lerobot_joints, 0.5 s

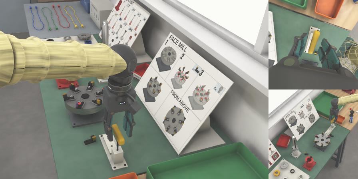R joints 138 34 32 90 131 70 120, 809 -302 134, 0 0 -100, -100 3 0, 47. Torso joints 475. Camera 570 -916 700, 35 76 -54, 92 -39 5
{"j1.pos": 137.6, "j2.pos": 33.8, "j3.pos": 32.4, "j4.pos": 89.7, "j5.pos": 131.1, "j6.pos": 69.6, "j7.pos": 119.9, "grip.pos": 42, "t1.pos": 474.8}

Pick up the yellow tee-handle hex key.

{"j1.pos": 137.0, "j2.pos": 33.9, "j3.pos": 31.9, "j4.pos": 90.6, "j5.pos": 130.3, "j6.pos": 67.9, "j7.pos": 120.5, "grip.pos": 6, "t1.pos": 474.8}
